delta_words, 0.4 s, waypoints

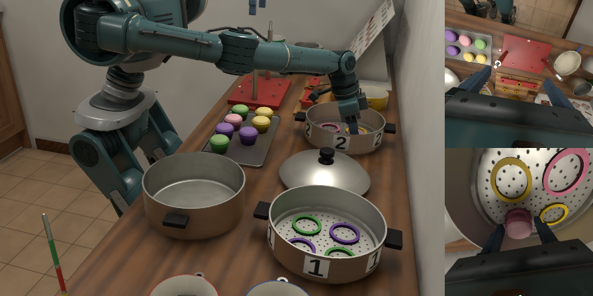R 357 522 991, 32 95 -7, 21 0 98, 63. L 109 254 1336, 0 100 0, 32 0 95, 110. Base. Camera 552, 0 49 87, 100 0 0

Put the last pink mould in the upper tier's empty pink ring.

R left 8 up 49 away 2 cw 3 tipleft 1 B500500500
